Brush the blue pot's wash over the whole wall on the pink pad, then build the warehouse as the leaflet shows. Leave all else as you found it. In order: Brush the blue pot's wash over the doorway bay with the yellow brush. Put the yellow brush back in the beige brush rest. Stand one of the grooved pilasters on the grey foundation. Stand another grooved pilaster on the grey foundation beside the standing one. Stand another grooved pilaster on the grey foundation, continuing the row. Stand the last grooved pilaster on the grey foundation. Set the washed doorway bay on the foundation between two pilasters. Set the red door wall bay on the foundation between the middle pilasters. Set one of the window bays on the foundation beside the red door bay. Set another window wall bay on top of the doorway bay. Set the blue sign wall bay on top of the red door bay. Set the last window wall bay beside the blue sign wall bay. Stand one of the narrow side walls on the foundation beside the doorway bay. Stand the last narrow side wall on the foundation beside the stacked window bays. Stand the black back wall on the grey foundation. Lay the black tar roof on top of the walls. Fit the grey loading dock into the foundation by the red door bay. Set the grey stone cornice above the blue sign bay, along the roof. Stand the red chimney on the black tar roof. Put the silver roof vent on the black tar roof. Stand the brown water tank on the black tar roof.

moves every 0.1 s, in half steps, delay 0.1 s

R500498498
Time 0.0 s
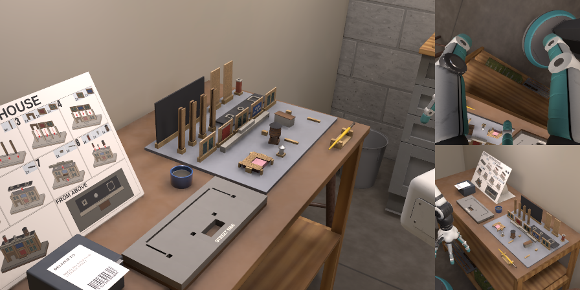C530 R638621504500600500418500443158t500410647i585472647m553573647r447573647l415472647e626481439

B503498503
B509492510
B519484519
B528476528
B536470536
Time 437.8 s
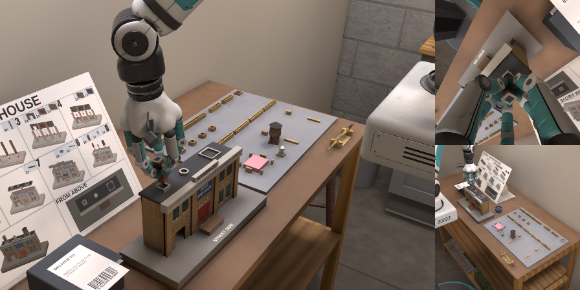C530 R474623446514599506432505573008t500487647i514495647m507510646r493509645l489497645e544496452

hold
hold
hold
hold
R505498504
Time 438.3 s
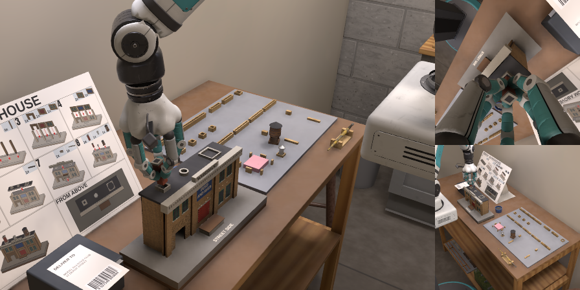C530 R474623446513599505432505573008t500487647i514495647m507510646r493509645l489497645e544496452

hold
hold
R503496502
hold
Rt501521486i474507482m492479486r514487488
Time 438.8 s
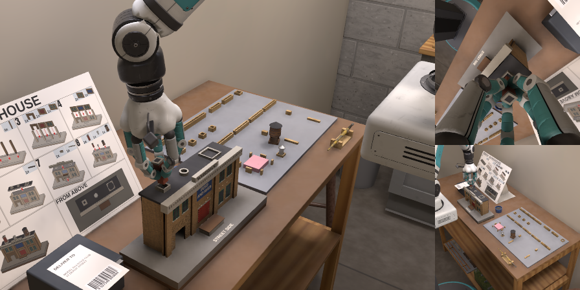C530 R474623447513599505432505573008t500487647i514495647m507510646r493509645l489497645e544496452

R503500502500504500500
R503502502500508500500
R502502501
R502504501
R504504501t501522485i474507481l513497493
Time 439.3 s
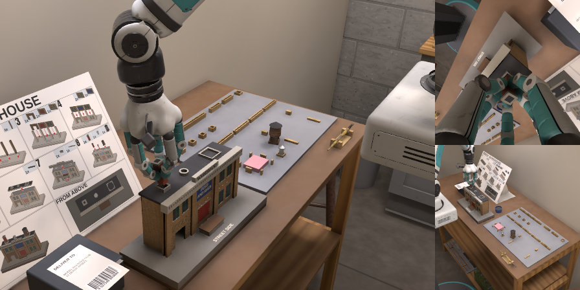C530 R474624447514599505434505575008t500487647i514495647m507509646r493509645l489497645e544497453

R504504501
R500502500498502499500
R499500502496502499500
R503500502495500506500
R508500503497500515500
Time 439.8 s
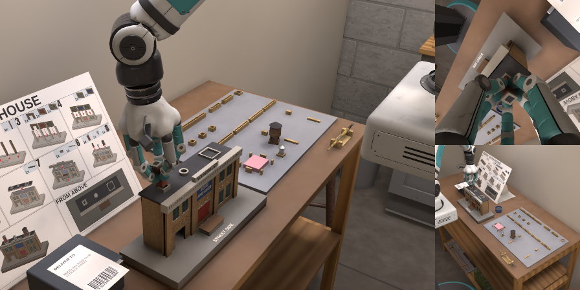C530 R474625447513599503435506576008t500487646i514495647m507510646r493509646l489497645e544497453

R510498503496500519500
R510498503496500519500
R510500503496500519500
R510502503497500518500
R509502502497500510500
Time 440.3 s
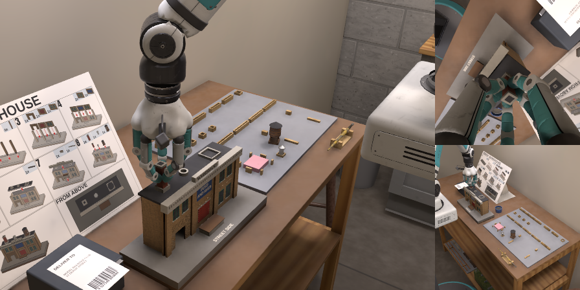C530 R475626448495600499435497576008t500487646i514495647m507510646r493509646l489497645e550491454

R506502499
hold
hold
hold
R504498501t501517490i480506487m494483490r510490492l509499496
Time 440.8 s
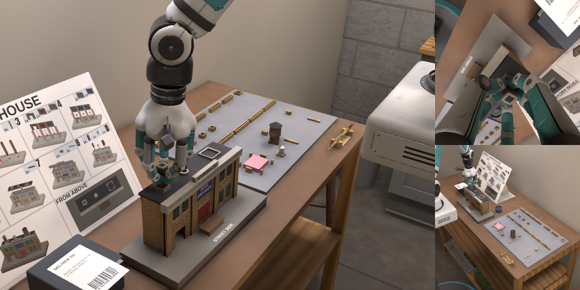C530 R475626448494600499435497576008t500487646i514495647m507510646r493509646l489497645e550490455

R503500502t500506497i493502496m498494497r504497498l503499499
Rt500499500i501500500m501500500r500501500l499500500
hold
R503498500t500500499m500500499r500500499
Rt500500499i500500499m500500499r500500499l499499499
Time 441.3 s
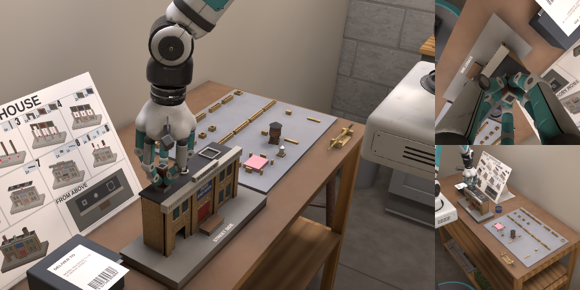C530 R475627448494600499435497576013t500485647i516494647m509511647r492511646l488497645e550490455

R503492500t500498499i502499499m502502499r498502499l497498499
R504484501t500493499i506498499m505506499r495506500l492497500
R504472501t500490500i509497499m506509500r494509501l489496501
R505462504t500493500i506499500m504507501r495507501l492497502
R512454514500504500500i503500501m502504501
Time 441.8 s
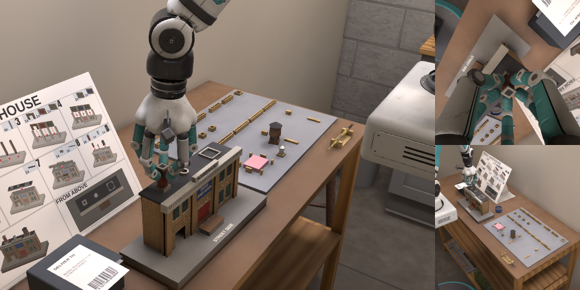C530 R476622448494600499435497576030t500476646i523492646m513518646r487518646l478493646e553488455

R524450528500510500500
R543462554500516500500t500501500i499500500
R556478573500520497500
R563496583500522497500
R562510585500522497500
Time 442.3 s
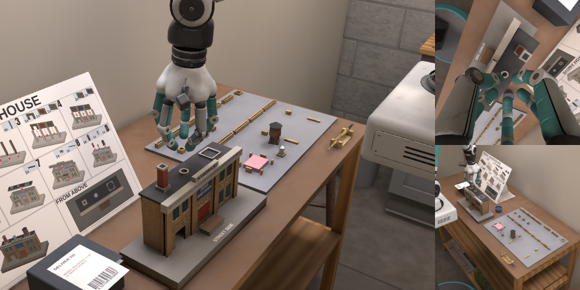C530 R487614463494600499447498585032t500476646i523492647m514519646r486520646l477493646e564481461

R563520583500520497500
R563524583501518498500
R563526583501518498500
R562528581501518498500
R561530579501518498500
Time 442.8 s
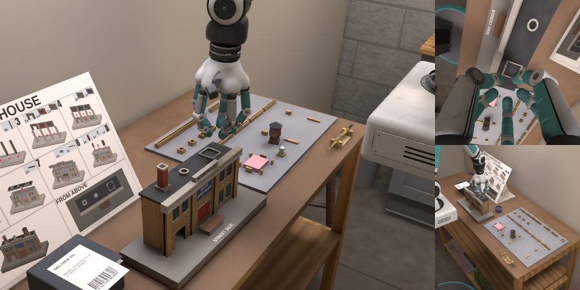C530 R504621486496600499463499593032t500476646i523492646m514519646r486520646l477493646e568479470

R561534579501518496500
R561538579501516496500
R561540579501516498500
R560542577501516498500
R560544574501514498500
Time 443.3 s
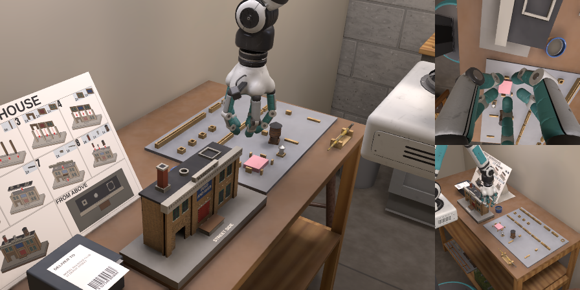C530 R520632507498600499478500598032t500476646i523492646m514519646r486520646l477493646e567482482

R557548574501514498500
R557550574501514498500
R558552573501512498500
R558556570501510498500
R553556566501508498500
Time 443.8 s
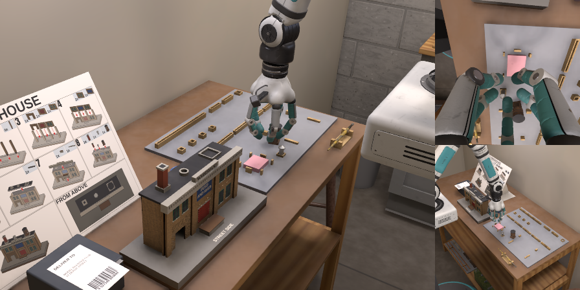C530 R535647527500600499490501599032t500476646i523492646m514519646r486520646l477493646e565491499

R549554561503506500500
R542544548
R530532534
R515516516
hold
